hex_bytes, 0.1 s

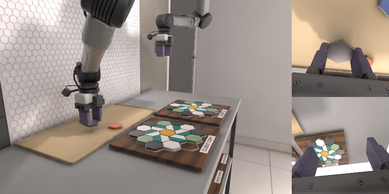R 100 43 1196, 0 100 0, 47 0 88, 94. L -198 259 727, 0 100 0, 50 0 86, 47. Base. Camera 309, 0 23 97, 100 0 0

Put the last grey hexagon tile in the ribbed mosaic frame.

8008008008008008000006EA8167C48008008009B0800800800
